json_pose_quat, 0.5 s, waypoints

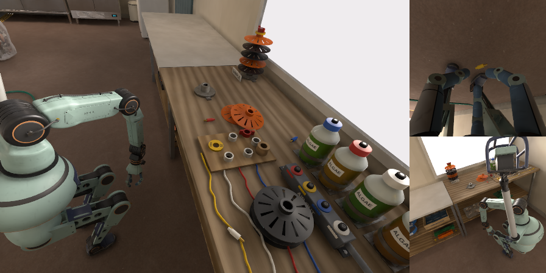R 283 60 207, -34 -18 -92, 0 -98 19, 34, tips 0 -25 147, 22 13 147, -22 12 147. Base. Camera 100 -731 1324, 51 53 -67, 78 -62 10
{"arm": {"position": [0.283, 0.060, 0.207], "rotation": [0.096, 0.980, -0.019, -0.173], "gripper": 0.034, "thumb": [0.000, -0.025, 0.147], "index": [0.022, 0.013, 0.147], "middle": [-0.022, 0.012, 0.147]}, "base": [0.000, 0.000, 0.000]}

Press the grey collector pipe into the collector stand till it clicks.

{"arm": {"position": [0.317, 0.025, 0.171], "rotation": [0.043, 0.946, -0.297, -0.120]}}
